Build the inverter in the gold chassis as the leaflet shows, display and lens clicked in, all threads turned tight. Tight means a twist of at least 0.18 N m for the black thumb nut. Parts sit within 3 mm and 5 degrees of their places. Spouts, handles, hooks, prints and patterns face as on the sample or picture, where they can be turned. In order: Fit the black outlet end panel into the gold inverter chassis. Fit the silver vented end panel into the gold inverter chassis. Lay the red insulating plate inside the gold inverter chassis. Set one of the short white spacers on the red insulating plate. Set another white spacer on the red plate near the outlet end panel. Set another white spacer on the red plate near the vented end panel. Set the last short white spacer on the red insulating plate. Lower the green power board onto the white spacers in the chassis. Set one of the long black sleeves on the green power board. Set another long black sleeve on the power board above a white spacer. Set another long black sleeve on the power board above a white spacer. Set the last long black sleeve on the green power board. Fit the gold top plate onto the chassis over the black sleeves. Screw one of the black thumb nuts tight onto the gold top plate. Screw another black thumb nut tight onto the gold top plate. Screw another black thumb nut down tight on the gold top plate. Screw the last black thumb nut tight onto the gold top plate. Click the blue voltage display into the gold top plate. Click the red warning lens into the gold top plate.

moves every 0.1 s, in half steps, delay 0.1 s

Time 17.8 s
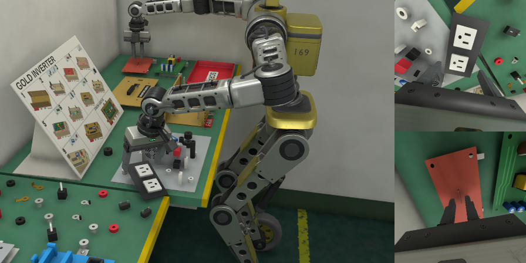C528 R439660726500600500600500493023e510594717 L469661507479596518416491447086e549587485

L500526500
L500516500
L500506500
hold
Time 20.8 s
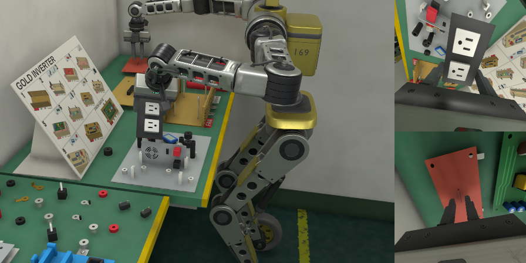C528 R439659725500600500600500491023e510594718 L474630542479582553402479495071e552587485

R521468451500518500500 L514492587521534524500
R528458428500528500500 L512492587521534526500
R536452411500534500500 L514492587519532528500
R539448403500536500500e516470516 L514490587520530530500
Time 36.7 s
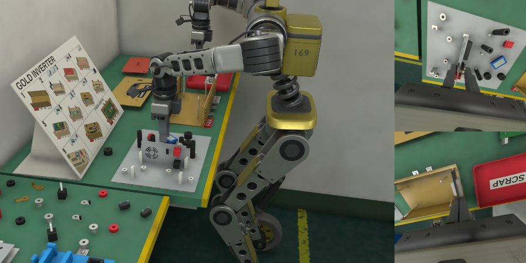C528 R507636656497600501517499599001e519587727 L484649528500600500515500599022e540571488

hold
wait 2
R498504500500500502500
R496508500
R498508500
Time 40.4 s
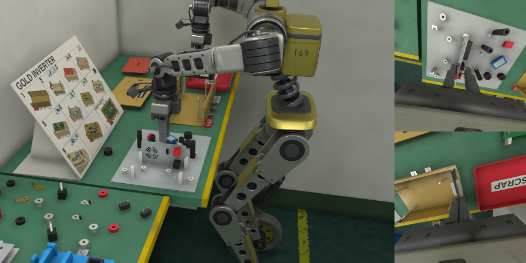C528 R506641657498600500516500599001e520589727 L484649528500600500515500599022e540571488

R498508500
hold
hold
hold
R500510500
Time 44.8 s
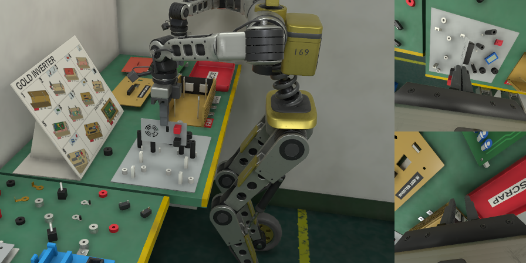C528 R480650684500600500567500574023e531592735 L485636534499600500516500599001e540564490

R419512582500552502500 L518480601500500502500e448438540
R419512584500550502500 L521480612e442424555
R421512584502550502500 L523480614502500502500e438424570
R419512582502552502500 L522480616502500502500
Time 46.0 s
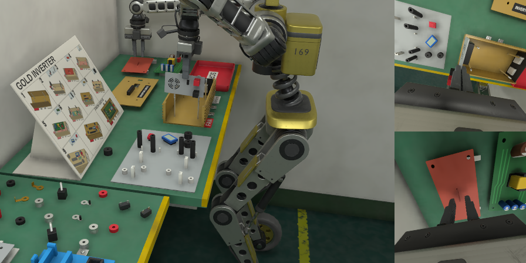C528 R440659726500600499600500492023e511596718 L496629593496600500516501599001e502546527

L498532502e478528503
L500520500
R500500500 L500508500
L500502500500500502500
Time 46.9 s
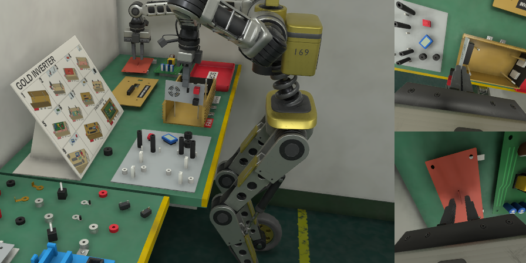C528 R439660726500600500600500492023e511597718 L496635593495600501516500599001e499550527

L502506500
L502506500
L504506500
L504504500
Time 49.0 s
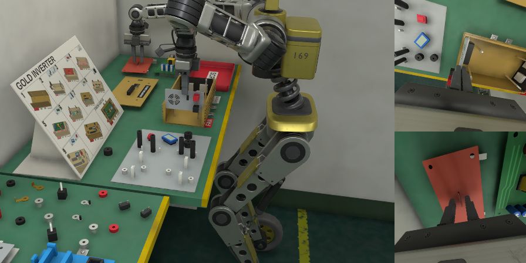C528 R439663726500600500600500492023e511600718 L496642593500600500516500599001e496556528

L500534500e482530504
L500548500e476542505
L500552500e476548503
L500540500e482542500
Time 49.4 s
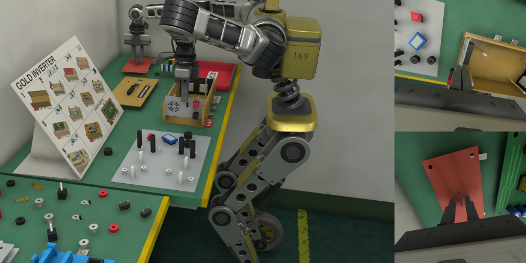C528 R439664726500600500600500492023e511600718 L496652594500600500516500599001e492564529

L500524500e490524501
L500510500e496512498
Le500502500
hold
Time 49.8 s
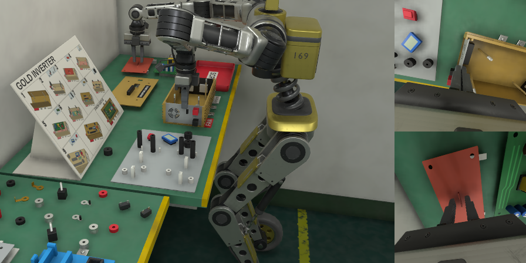C528 R439663726500600500600500492023e511600718 L496655594500600500516500599001e490568529

hold
R500504500 L500500500500500500513
R500510498
R500514498
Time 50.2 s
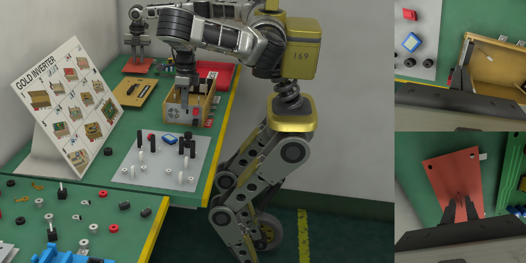C528 R439664726500600500600500492023e510600718 L496655594500600500516500599014e490568529

R500512500 L502498500
L502484500
R500502500498502500477 L500470500
L498464500
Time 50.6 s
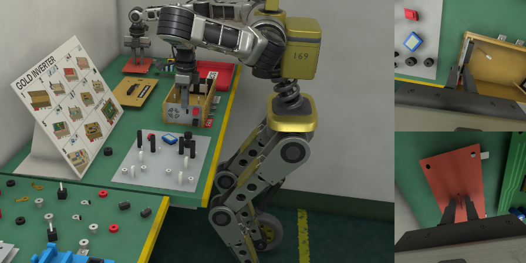C528 R439666726499600500600501492017e510601717 L496652594500600500516500599014e492566528

R500502500500500500500 L500466500
L500478500
hold
hold
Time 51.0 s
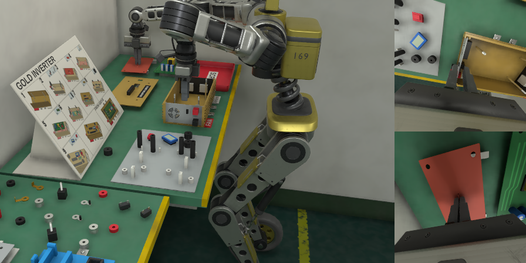C528 R439666726499600500600501492001e510601717 L496647594500600500516500599014e493563527

hold
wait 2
R502484500 L500502484500496500521
R502466500 L500502464500492500500
R504450496 L500504432500484500500e541498439
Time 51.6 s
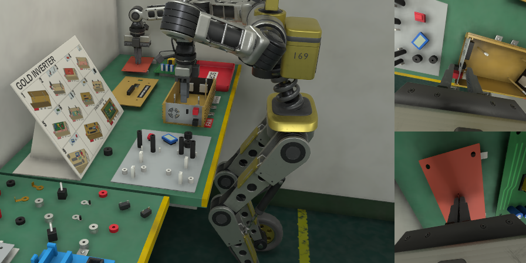C528 R439663726500600500600500492001e511600718 L496647590500600500513500599035e495564523

R508446485 L501508401500476500500e569492415
R522458463 L503508385500472500500e591504399
R537472439500502500500 L504508381500472500500e606536391
R546482424 L505508389498474500500e609564399
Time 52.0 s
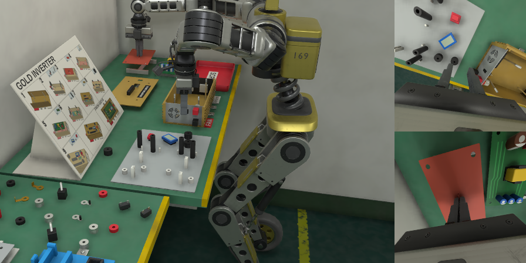C528 R444654718499600500600501491001e516596724 L496649566500600501493499600035e514566502

R549484420500502498500 L506508399498476500500e611592413
R549486420 L507508403498476500500e617612430
R549486420498502500500 L509510402498476500500
R549484418498502500500 L511510404498478500500e616636478
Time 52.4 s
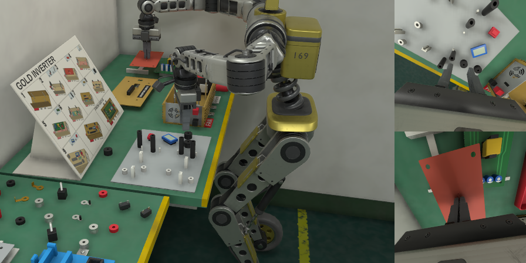C528 R455651701499600500599501490001e521595729 L498651545500600501475499597035e540591486

R554482411 L514508396498476500500e617628502
R559482401500502498500 L516510381498472498500e615604517
R564482394500504498500 L518512377498470498500
R564482394e478490482 L518514381496472498500
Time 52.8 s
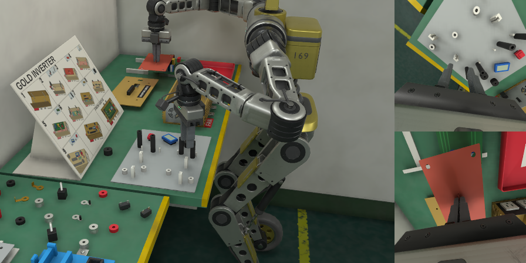C528 R467647680499600500599501488001e521594728 L501653522500600501457499590035e564614489

R564482396498502500500e473488477 L515524406498478500500
R564482394498502500500e464488470 L510538434498484500500
R564484394500504498500e455492459 L506544463
R564484394500504498500 L502540486498496500500
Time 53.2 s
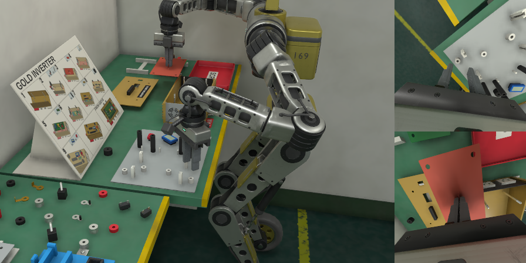C528 R482643657499600500599501486001e513591721 L504660507500600501446499584035e573620493

R562482396 L500526496
R562484396498502500500
R559486403 L500502500
R553488415500502498500
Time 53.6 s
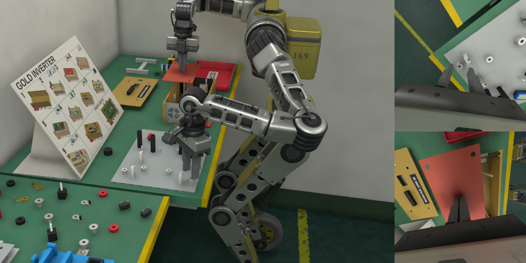C528 R497639632499600500599501485001e502590706 L504664506500600500445500584035e574620493

R537500439500502498500
R520514465498502500500
R509528487 L500500500
R502534496
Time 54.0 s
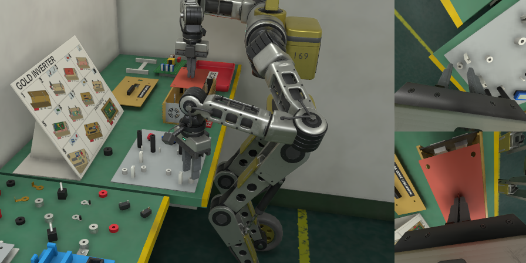C528 R501642625499600500599501483001e498591698 L504664507500600500445500584035e574620493

R500526500
R500512500
hold
hold
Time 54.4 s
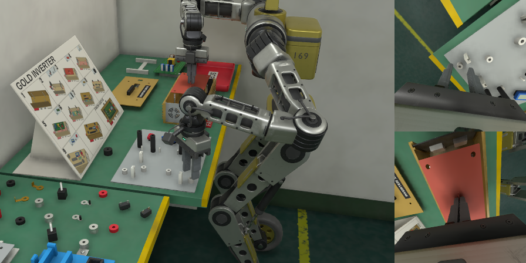C528 R501645625499600499599501483001e498593698 L504664506500600500445500584035e574620493

hold
R500508500
R500514500
R500518500
R500520500
R500522500
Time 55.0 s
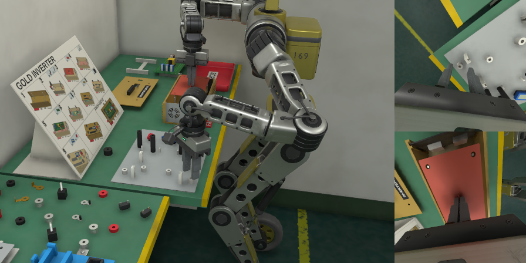C528 R501648625499600499599501483001e498595698 L504664506500600500445500584035e574620493

R500520500e500502502
R500514500
hold
hold
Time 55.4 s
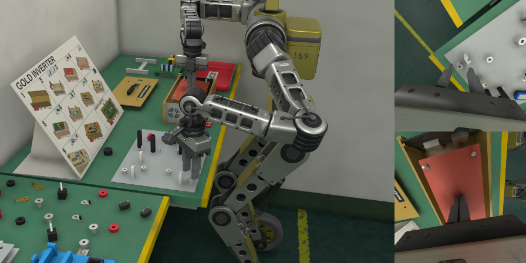C528 R501652625499600499599501483001e498596698 L504664506500600500445500584035e574620493

hold
R500512500
R500528500
R500548500
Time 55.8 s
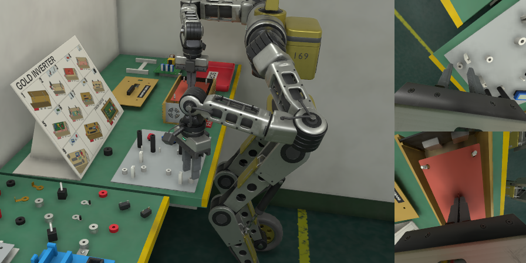C528 R501655625499600500599501483001e498597698 L504664506500600500445500584035e574620493

R500558500
R500556500
R500546500
R500532500
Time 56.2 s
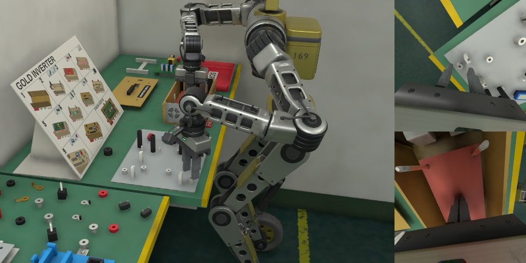C528 R501667625499600500599501483001e499604697 L504664506500600500445500584035e574620493

R500520500
R500510500
hold
hold
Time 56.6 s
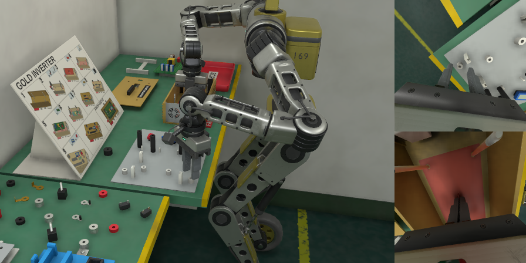C528 R501669625499600500599501484001e499605697 L504664506500600500445500584035e574620493

R500500500500500500514
hold
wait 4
R500498500 L500502500
R500486500 L502512500
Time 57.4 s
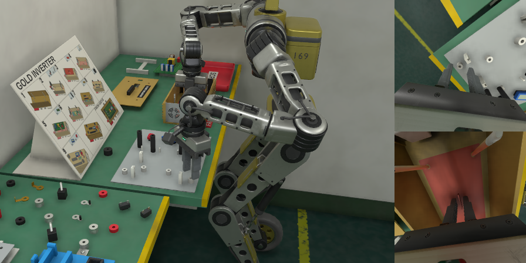C528 R501669625499600500599501484015e499605697 L504664506500600500445500584035e574620493

R500470500 L502522498
R500446500 L500526498
R498424500 L500524500
R500412500 L500514500
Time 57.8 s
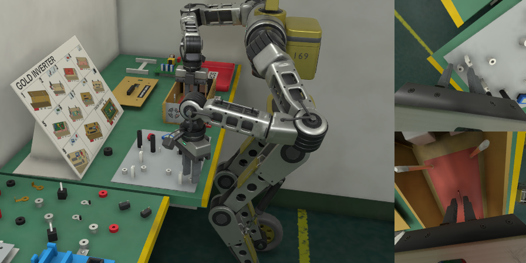C528 R501658625499600499599501484015e498600698 L504669506500600500445500584035e575621494

R500416500 L500504500500500500465
R500438500
R500460500
R500482500
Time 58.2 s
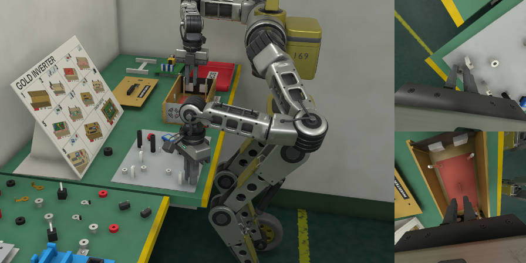C528 R501645625499600500599501483015e498592698 L504670506500600500445500584013e575621494

R500494500
R500500500e500492500
hold
hold
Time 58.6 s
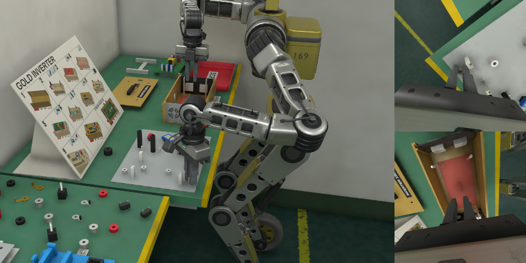C528 R501643625499600500599501483015e498591698 L504669506500600500445500584013e575620494

hold
hold
Le498508502
Le497526510
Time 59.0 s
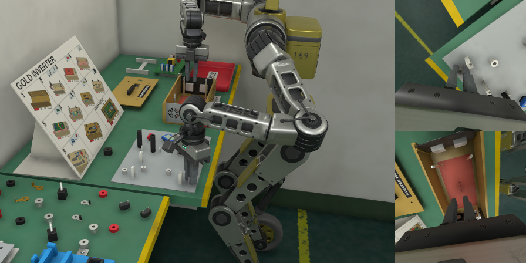C528 R501643625499600500599501483015e498591698 L504670506500600500445500584013e575621494

Le496542521
Le495546525
Le493544525
R497500506500500500535 L500494500
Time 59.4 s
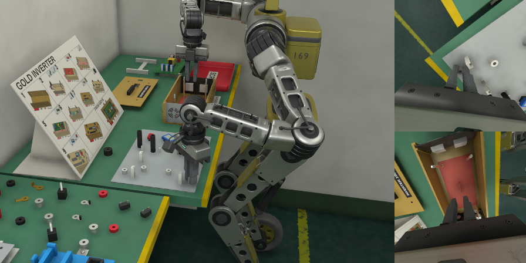C528 R501643625499600500599501484015e498591698 L504669506500600500445499584013e574631499

R490498521 L500478500
R477496543 L500456502
R460494573 L499436506
R449492595 L496434521500496498500
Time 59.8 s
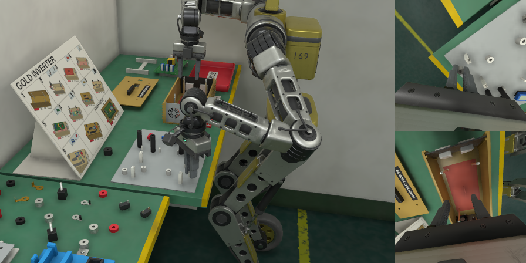C528 R495642635499600500599501483050e502591707 L504661507500600500445499584013e571630498

R444490607500502498500 L491452543500492498500
R442488609 L484472570500488500500
R442488609500502500500 L479482599500484500500
R446490603502502502500 L478486605500482500500
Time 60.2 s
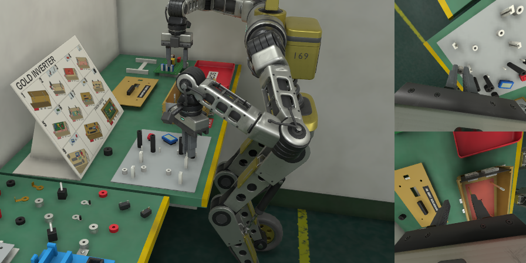C528 R483640658500600499598500482050e515591723 L501653522500600499438501579013e561626494

R456492586 L483490593502484500500
R462494571 L485492580502486500500
R465494562500502500500e522490518 L484492574502488502500e428438484
R468494556500502500500 L487492564502488502500e435458495
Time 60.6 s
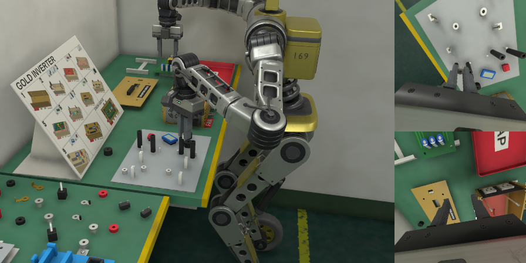C528 R474638675500600499598500481050e522590729 L497651540500600499430501572013e544613489

R474494549 L492494555504490500500e443506513
R475496547 L492496553504490500500
R475496547 L490496554502492500500
R470494556 L491492561500490500500e427552551
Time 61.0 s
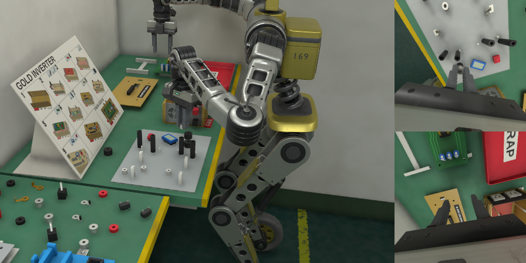C528 R468637687500600499598500481050e524590731 L495649553500600500424500566013e532620494

R460492573500502500500 L491490582500486500500e408528557
R452492588 L493490599500484500500e395502563
R447492599502502500500 L495488611500482500500e388488575
R447492601 L498486621502480500500e390484591
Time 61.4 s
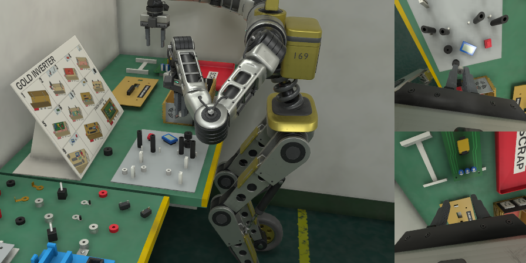C528 R457635707501600500598499480050e525589731 L494647575500600499417500556013e510622508

R454496588500502502500 L500486623502478500500e400484606
R463504567500502502500 L500486623500478500500e413484615
R478514539 L500486623502480500500e427470615
R490524517 L498486625502480500500e436444606
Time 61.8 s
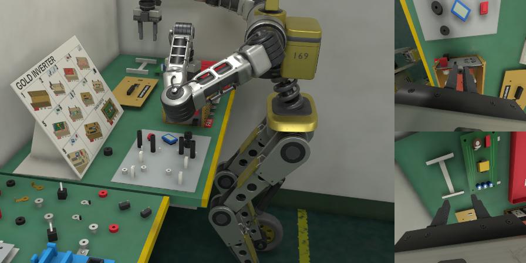C528 R451637719500600499598500479050e522589729 L494644602500600499409500542013e490618533

R496520504 L500486623502478500500e446420603
L500486623502478500500e457408602
R500502500 L498486623502478500500e472412606
L498486623502480500500e491448612
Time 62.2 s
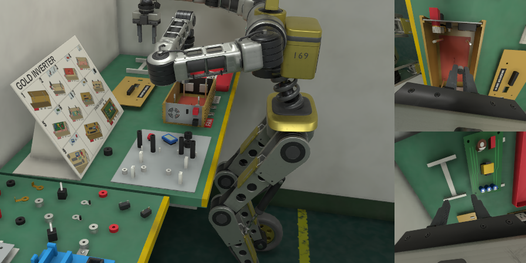C528 R450639720500600500598500479050e522590729 L494641629500600498404500527013e480599556

L499486613504482500500e504478604
L499492595504484500500e510490587
L499506564502488500500e508498555
L498518536502494500500e507510529
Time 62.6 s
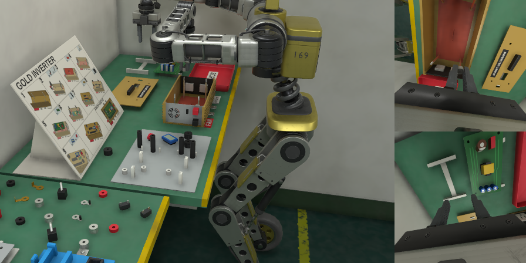C528 R450639720500600500598500479050e522590729 L494640645500600499401500517013e482595576

L500528516e503516506
L500532504
L500524500
L500508500
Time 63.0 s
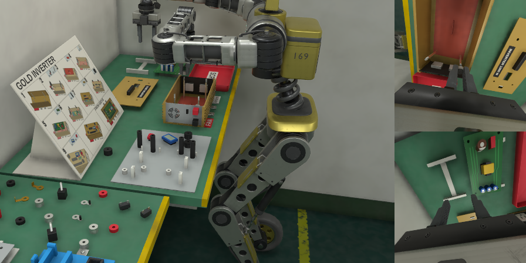C528 R450639720500600500598500479050e522590729 L494646648500600500401500516013e482598577

hold
hold
hold
L498504500
L498508500
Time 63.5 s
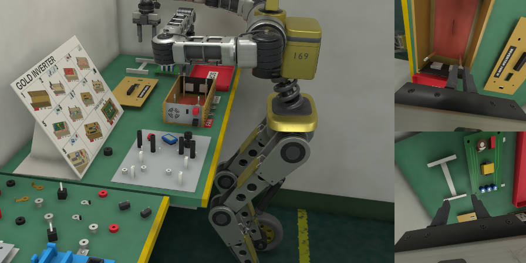C528 R450639720500600500598500479050e522590729 L493647648500600500401500517013e482599577

L500514498500498500500
L500520498
L500522500
L500520502
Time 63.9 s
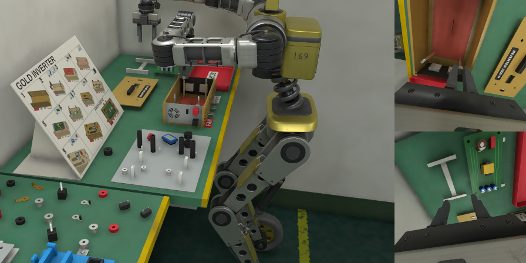C528 R450639720500600500598500479050e522590729 L493650647500600500401500516013e482601576

L500512500
L500506500
hold
L500500500
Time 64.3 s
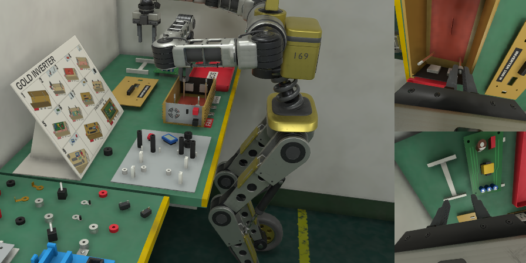C528 R450639720500600500598500479050e522590729 L493652647500600500401500516013e482602576

L500500500
L500510500
L500526500
L500548500
L500564500
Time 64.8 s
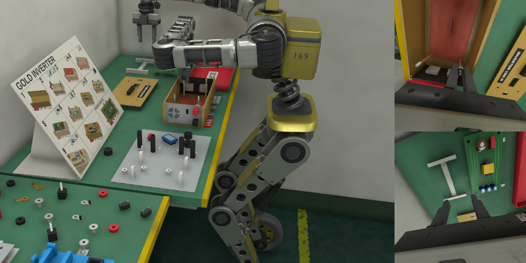C528 R450639720500600500598500479050e522590729 L493656647500600500401500516013e483605576

L500558500
L500542500502500500500
L500528500
L500520498
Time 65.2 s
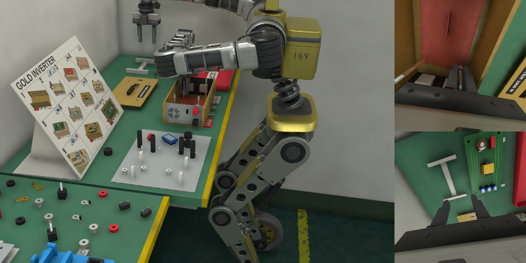C528 R450639720500600500598500479050e522590729 L493667647500600500401500516013e484610576

L500510500
hold
hold
L500502500500500500510
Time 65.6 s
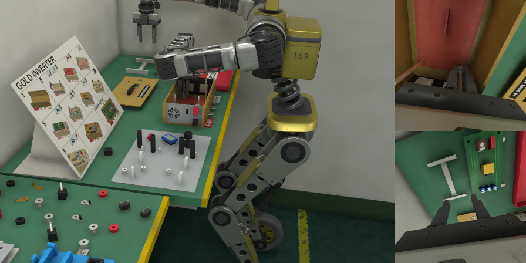C528 R450639720500600500598500479050e522590729 L493669647500600500401500516014e484611576

L500502500500500500506
hold
hold
L500490500
